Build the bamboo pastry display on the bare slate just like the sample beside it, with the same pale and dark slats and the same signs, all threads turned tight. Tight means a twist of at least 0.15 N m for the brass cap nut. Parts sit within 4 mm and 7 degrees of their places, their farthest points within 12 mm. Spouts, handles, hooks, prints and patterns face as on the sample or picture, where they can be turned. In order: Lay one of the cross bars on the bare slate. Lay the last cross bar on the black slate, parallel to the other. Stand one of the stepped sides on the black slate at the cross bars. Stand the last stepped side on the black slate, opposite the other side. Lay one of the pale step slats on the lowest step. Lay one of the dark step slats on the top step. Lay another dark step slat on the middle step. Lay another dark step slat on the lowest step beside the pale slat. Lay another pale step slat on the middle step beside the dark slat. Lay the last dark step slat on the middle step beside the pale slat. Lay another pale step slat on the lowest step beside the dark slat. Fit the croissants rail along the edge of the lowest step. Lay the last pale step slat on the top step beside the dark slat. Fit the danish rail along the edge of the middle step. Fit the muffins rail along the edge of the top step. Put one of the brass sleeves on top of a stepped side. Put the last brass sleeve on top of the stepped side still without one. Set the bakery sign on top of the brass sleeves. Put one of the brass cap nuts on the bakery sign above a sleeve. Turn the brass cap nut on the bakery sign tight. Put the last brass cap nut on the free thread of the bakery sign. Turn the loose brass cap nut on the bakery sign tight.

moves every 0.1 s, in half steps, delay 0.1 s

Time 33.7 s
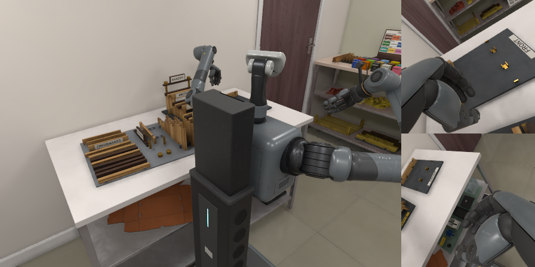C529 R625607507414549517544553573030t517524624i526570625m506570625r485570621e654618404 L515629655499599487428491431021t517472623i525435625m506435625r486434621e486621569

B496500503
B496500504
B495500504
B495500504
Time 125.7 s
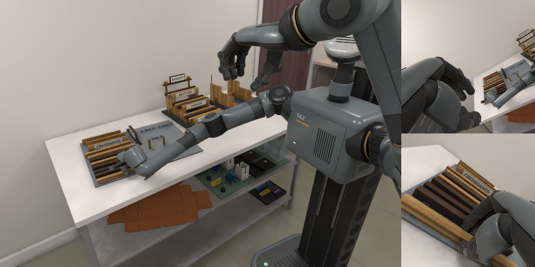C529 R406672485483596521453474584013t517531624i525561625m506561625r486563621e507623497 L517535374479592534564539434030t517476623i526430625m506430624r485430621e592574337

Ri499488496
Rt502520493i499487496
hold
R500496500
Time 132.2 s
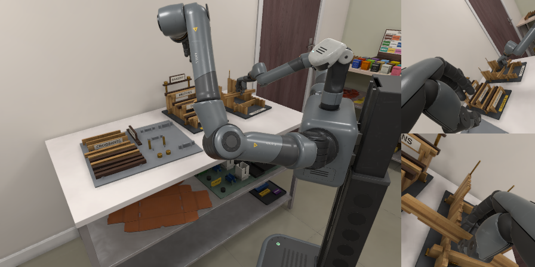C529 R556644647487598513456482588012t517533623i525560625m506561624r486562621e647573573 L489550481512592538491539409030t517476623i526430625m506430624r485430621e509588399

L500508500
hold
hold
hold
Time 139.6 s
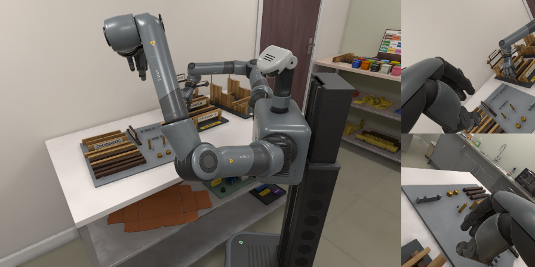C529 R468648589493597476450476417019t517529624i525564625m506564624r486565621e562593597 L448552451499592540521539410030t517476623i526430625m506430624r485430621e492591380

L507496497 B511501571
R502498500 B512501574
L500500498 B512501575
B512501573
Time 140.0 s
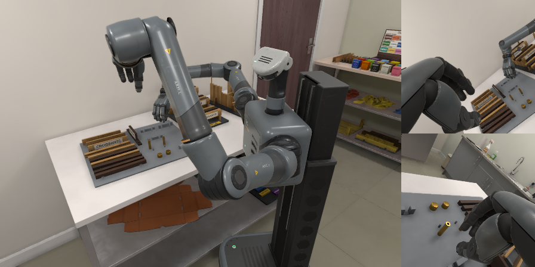C529 R440648563498597476469476408019t517529624i525564625m506564624r486565621e531593590 L450552424490592539539539417030t517476623i526430625m506430624r485430621e508591364

B512501570
B511501562
B509501554
R502500502 B507501542
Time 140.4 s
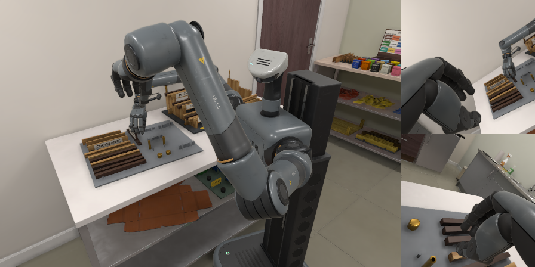C529 R418648532504597476489477403019t517529624i525564625m506564624r486565621e501593578 L457553397483592536556539427030t517476623i526430625m506430624r485430621e527591352

L501500504 B505501530
L499500504 B502501516
R503500507 L499498506
R503500507
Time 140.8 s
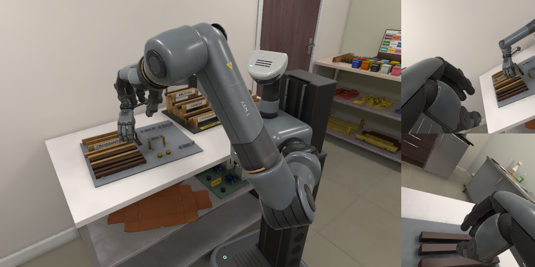C529 R411648516506597477498477403019t517529624i525564625m506564624r486565621e489593570 L462553386479592534562539433030t517476623i526430625m506430624r485430621e536591347

hold
hold
hold
hold
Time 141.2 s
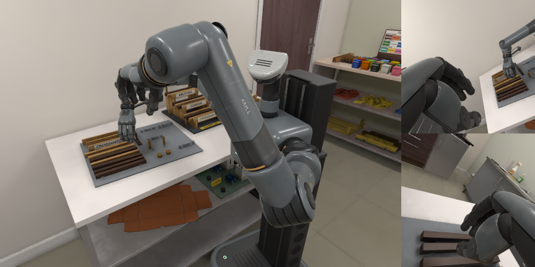C529 R411648517506597476498476403019t517529624i525564625m506564624r486565621e489593570 L462552387479592534562539432030t517476623i526430625m506430624r485430621e536591348

hold
hold
hold
hold
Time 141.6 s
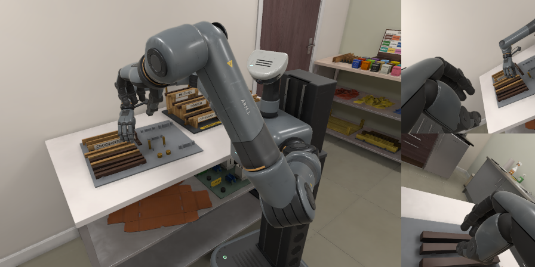C529 R411648517506597476498476403019t517529624i525564625m506564624r486565621e489593570 L462552387479592534562539432030t517476623i526430625m506430624r485430621e536591348

R495510483500488500500 B500500500
R489520465498474500500
R479536443496456499500
R474548427496444499500
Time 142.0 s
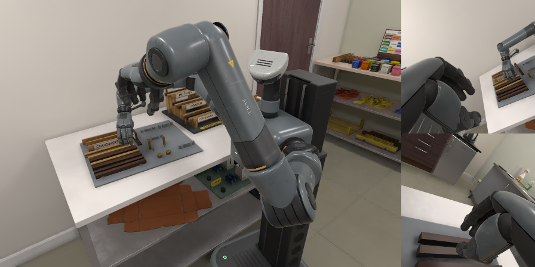C529 R410650514508597476507476403019t517529624i525564625m506564624r486565621e485596568 L463552387479592534562539432030t517476623i526430625m506430624r485430621e536591348

R474554427498446498500
R479550441500456500500
R490540461500472500500
R496528481500486500500
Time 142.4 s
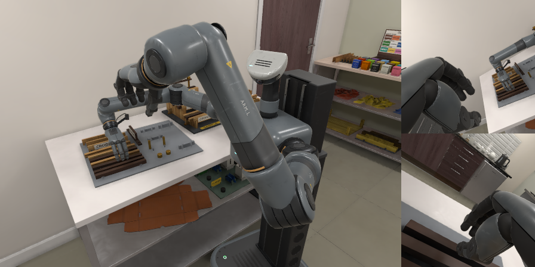C529 R405662498518596480545474415019t517529624i525564625m506564624r486565621e466609554 L462553386479592534563539433030t517476623i526430625m506430624r485430621e536591348

R499516494
hold
R500500500500500500500
hold
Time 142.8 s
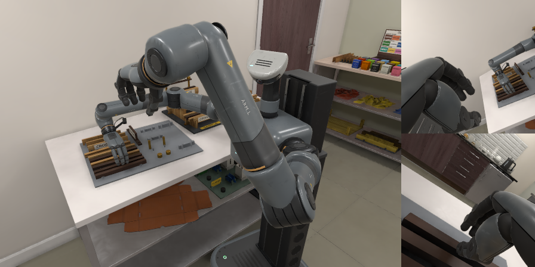C529 R405665497519596480548474416019t517529624i525564625m506564624r486565621e463612551 L462553387479592534562539432030t517476623i526430625m506430624r485430621e536591348

hold
R501510496t500499499i500501499m500501500r500501500
R504520493
R506520491t500499500i500501500
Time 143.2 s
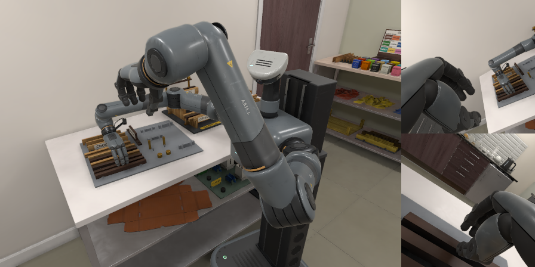C529 R405665497519596480548473416019t517529624i525564625m506564624r486565621e463612550 L462553387479592534562539432030t517476623i526430625m506430624r485430621e536591348

R506510491m500501500
R507504487
R507502485
R509502487
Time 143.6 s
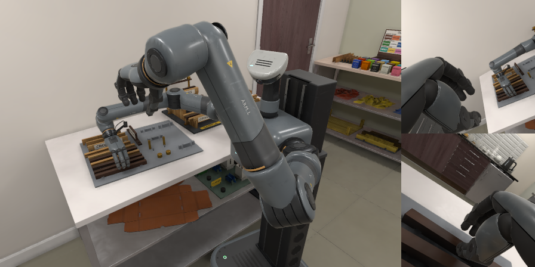C529 R406668494519596480548473416021t517528624i525565625m506565624r486566621e463613551 L462553387479592534562539432030t517476623i526430625m506430624r485430621e536591348

R509502487e502494502
Re500492500
hold
R497502504
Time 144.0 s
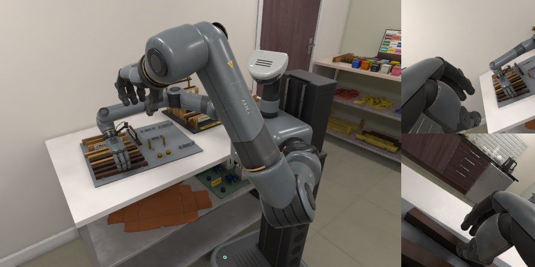C529 R408668492519596481548474416021t517528624i525565625m506566624r486566621e463612551 L463552387479592534562539432030t517476623i526430625m506430624r485430621e536591348

R494504507
R497510505
R499514504
R500516502
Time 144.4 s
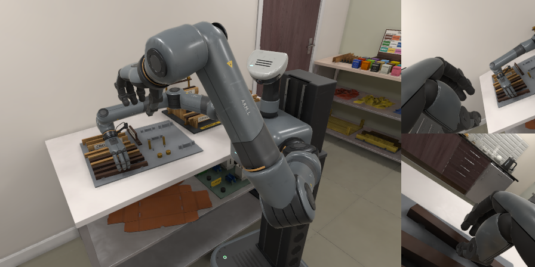C529 R407670493519596480548473416021t517528624i525565625m506566624r486566621e463613551 L462553387479592534562539432030t517476623i526430625m506430624r485430621e536591348

R500514500
hold
hold
hold
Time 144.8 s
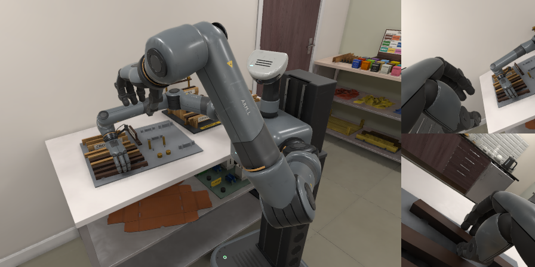C529 R407672493519596480548473416021t517528624i525565625m506566624r486566621e462614550 L462553387479592534562539432030t517476623i526430625m506430624r485430621e536591348

R500500500t500505500i499494500m500495500r500495500
hold
Rt500505500i499494500m500495500r500495500
Rt500500499i500499499m500495500r500495500
Rt501505499i500496499m500499500r501494500
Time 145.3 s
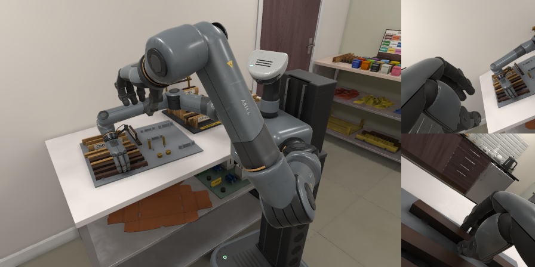C529 R407672493519596480548473416015t517530624i525562626m506561625r486561621e462614550 L462553387479592534562539432030t517476623i526430625m506430624r485430621e536591348

Rt501513496i499492497m500498498
Rt502522493i499488496m500497498r500498499
Rt502524492i499487496m500496498r500497499
hold
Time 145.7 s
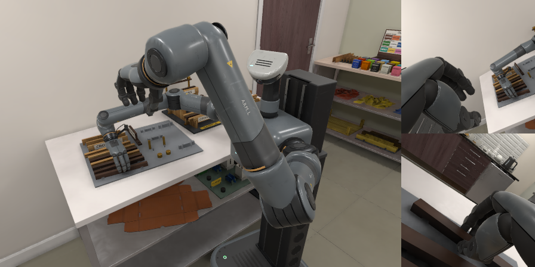C529 R407672493519596480548473416012t517532623i525560625m506560624r486558621e462614550 L462553387479592534562539432030t517476623i526430625m506430624r485430621e536591348

Rt503521493
Ri499487495r500496498
Rr500495498
hold
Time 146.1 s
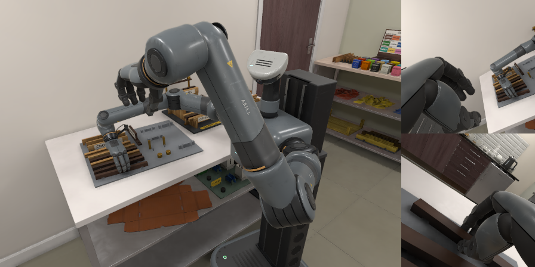C529 R407672493519596480548473416012t517532624i525560625m506560624r486558621e462614550 L462553387479592534562539432030t517476623i526430625m506430624r485430621e536591348

R500490500
R500470500
R499444516500504502500
R497424544500508502500
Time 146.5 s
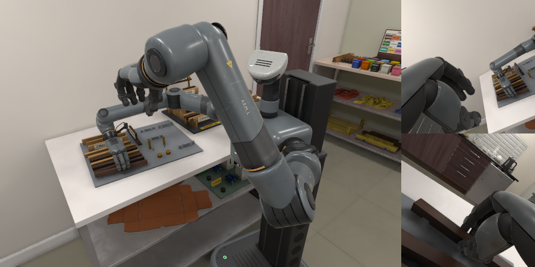C529 R407668493519596480548473416012t517532624i525560625m506560624r486558621e463613551 L462553387479592534562539432030t517476623i526430625m506430624r485430621e536591348

R497420577500514500500
R496428601500520498500
R492436619500526500500e539464539
R492444621502532500500e542462535
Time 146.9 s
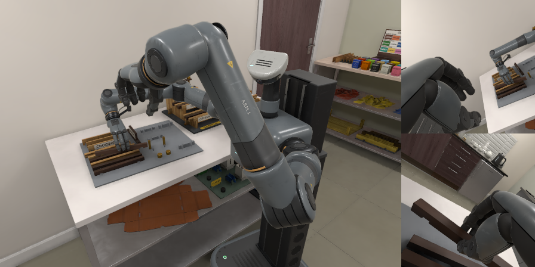C529 R405652511516596478537474411012t517532624i525560625m506560624r486558621e469606558 L462553387479592534562539432030t517476623i526430625m506430624r485430621e536591348

R493444625502544500500
R493446623502554500500
R494446621504564501500
R494448617504576499500
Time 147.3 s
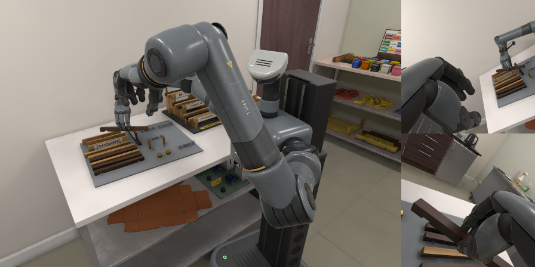C529 R403640537507597475504475403012t517532624i525560625m506560624r486558621e480598566 L462553387479592534562539432030t517476623i526430625m506430624r485430621e536591347

R496450611504578499500
R496452601504574501500
R495460583502562500500
R496474558502546500500
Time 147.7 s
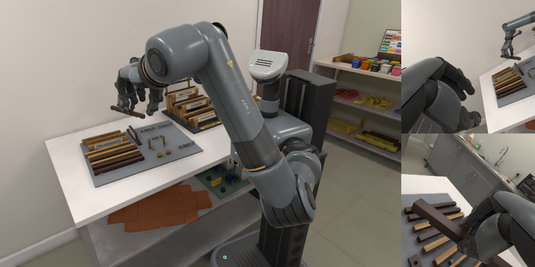C529 R402630561495597478451478415012t517532624i525560625m506560624r486558621e496588572 L463552387479592534562539432030t517476623i526430625m506430624r485430621e536591348

R497486534502526500500
R500494512502510500500
hold
hold
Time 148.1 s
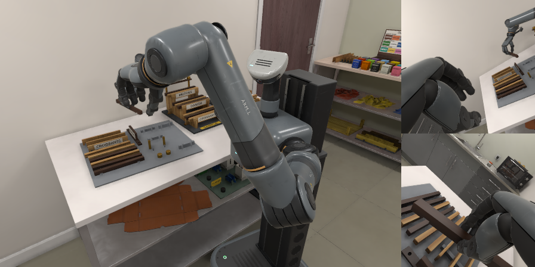C529 R401628567491598480438479425012t517532624i525560625m506560624r486558621e502585572 L462553387479592534562539432030t517476623i526430625m506430624r485430621e536591347

B500500499
B497500492
B491500479
R504498503 B485501463
R507498507 L505496507 B480501449
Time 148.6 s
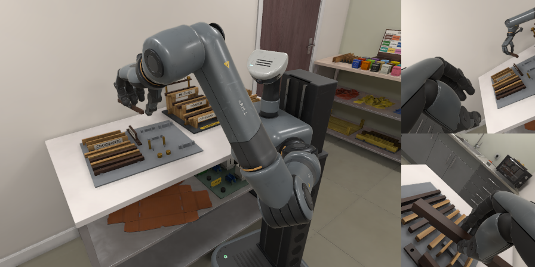C529 R404628571491598481436480426012t517532624i525560625m506560624r486558621e505585574 L461553389480592535561539431030t517476623i526430625m506430624r485430621e535591349

R506498509 L504496509 B475501439
B471502433
B470502429
B470502429
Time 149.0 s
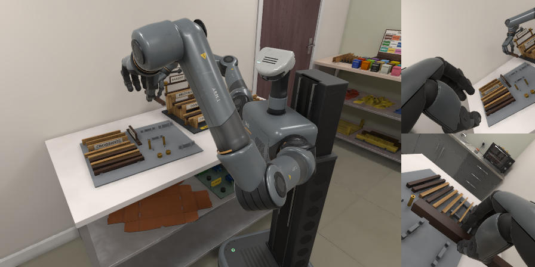C529 R435628602488598482424479438012t517532624i525560625m506560624r486558621e535585587 L459553413487592538548539421030t517476623i526430625m506430624r485430621e524591360

B471502432
R500500498500502500500 B473502437
Rt502522492i499488496m500497499 B477501446
R498500498500500500500 B482501458
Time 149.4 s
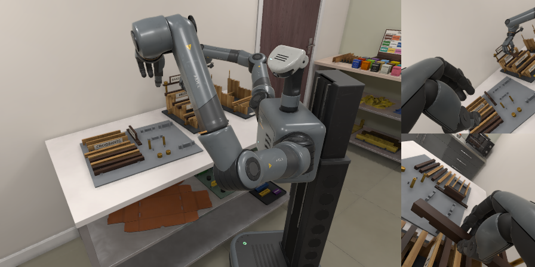C529 R478628630484598485413479456012t517532624i525560625m506560624r486558621e572585594 L462552441495592539530539413030t517476623i526430625m506430624r485430621e514591375

B488501471
R495500497 B494500485
R493500496 L495502495
hold
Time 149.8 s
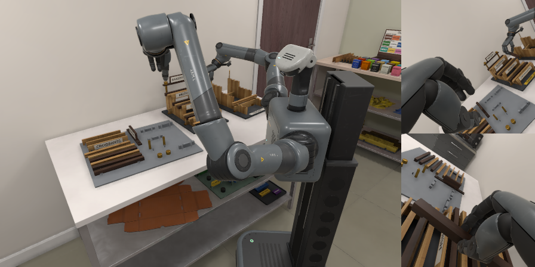C529 R500628640482597486409478465012t517532624i525560625m506560624r486558621e590585595 L466552453498592540522539411030t517476623i526430625m506430624r485430621e511591382

hold
hold
hold
hold
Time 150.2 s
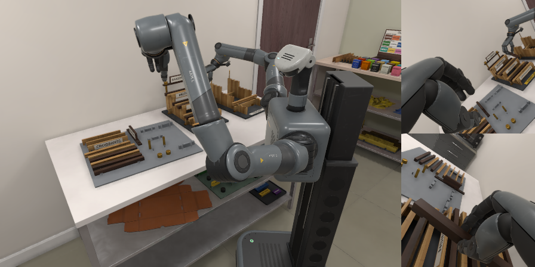C529 R498628639483598486409479464012t517532624i525560625m506560624r486558621e589585595 L465553452498592540522539411030t517476623i526430625m506430624r485430621e511591382

hold
hold
hold
R504500503500502500500
